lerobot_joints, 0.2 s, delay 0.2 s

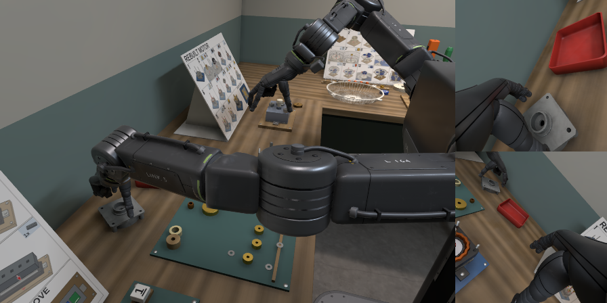R joints 131 47 -115 129 80 -65 75, 452 -118 173, 0 0 -100, 98 18 0, 81, tips 13 -11 103, 20 88 105, 6 90 105, -8 34 56, -18 33 50. L joints 92 26 -103 44 114 -48 -23, 720 202 44, 0 0 -100, -84 55 0, 81, tips 12 11 103, 20 -89 104, 5 -90 105, -8 -34 55, -18 -32 50. Torso joints 640. Base. Camera 362 634 482, 23 -83 -51, -96 -27 2
{"right_j1.pos": 131.5, "right_j2.pos": 47.2, "right_j3.pos": -114.7, "right_j4.pos": 129.3, "right_j5.pos": 79.7, "right_j6.pos": -65.5, "right_j7.pos": 74.7, "right_grip.pos": 100, "right_thumb_x.pos": 12.7, "right_thumb_y.pos": -10.6, "right_thumb_z.pos": 103.2, "right_index_x.pos": 20.3, "right_index_y.pos": 88.0, "right_index_z.pos": 104.7, "right_middle_x.pos": 5.6, "right_middle_y.pos": 90.0, "right_middle_z.pos": 105.2, "right_ring_x.pos": -8.4, "right_ring_y.pos": 33.9, "right_ring_z.pos": 55.7, "right_little_x.pos": -17.9, "right_little_y.pos": 32.5, "right_little_z.pos": 49.8, "left_j1.pos": 92.1, "left_j2.pos": 26.4, "left_j3.pos": -103.4, "left_j4.pos": 43.9, "left_j5.pos": 113.8, "left_j6.pos": -47.6, "left_j7.pos": -22.6, "left_grip.pos": 100, "left_thumb_x.pos": 12.4, "left_thumb_y.pos": 10.9, "left_thumb_z.pos": 102.9, "left_index_x.pos": 20.0, "left_index_y.pos": -89.4, "left_index_z.pos": 104.0, "left_middle_x.pos": 5.5, "left_middle_y.pos": -89.6, "left_middle_z.pos": 105.3, "left_ring_x.pos": -8.3, "left_ring_y.pos": -33.8, "left_ring_z.pos": 55.3, "left_little_x.pos": -17.9, "left_little_y.pos": -32.4, "left_little_z.pos": 49.9, "t1.pos": 640.5, "forward.pos": 0.0, "left.pos": 0.0, "turn_left.pos": 0.0}

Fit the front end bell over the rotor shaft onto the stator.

{"right_j1.pos": 131.5, "right_j2.pos": 47.2, "right_j3.pos": -114.7, "right_j4.pos": 129.3, "right_j5.pos": 79.7, "right_j6.pos": -65.5, "right_j7.pos": 74.7, "right_grip.pos": 100, "right_thumb_x.pos": 12.7, "right_thumb_y.pos": -10.6, "right_thumb_z.pos": 103.2, "right_index_x.pos": 20.5, "right_index_y.pos": 89.2, "right_index_z.pos": 104.2, "right_middle_x.pos": 5.7, "right_middle_y.pos": 90.0, "right_middle_z.pos": 105.2, "right_ring_x.pos": -8.4, "right_ring_y.pos": 34.0, "right_ring_z.pos": 55.8, "right_little_x.pos": -17.6, "right_little_y.pos": 32.6, "right_little_z.pos": 49.2, "left_j1.pos": 89.0, "left_j2.pos": 25.6, "left_j3.pos": -102.4, "left_j4.pos": 42.2, "left_j5.pos": 113.4, "left_j6.pos": -45.8, "left_j7.pos": -24.3, "left_grip.pos": 100, "left_thumb_x.pos": 12.4, "left_thumb_y.pos": 11.0, "left_thumb_z.pos": 102.9, "left_index_x.pos": 19.2, "left_index_y.pos": -89.0, "left_index_z.pos": 104.1, "left_middle_x.pos": 5.5, "left_middle_y.pos": -89.2, "left_middle_z.pos": 105.2, "left_ring_x.pos": -8.4, "left_ring_y.pos": -33.9, "left_ring_z.pos": 54.7, "left_little_x.pos": -17.6, "left_little_y.pos": -32.4, "left_little_z.pos": 49.7, "t1.pos": 640.5, "forward.pos": -0.1, "left.pos": -0.1, "turn_left.pos": 0.0}
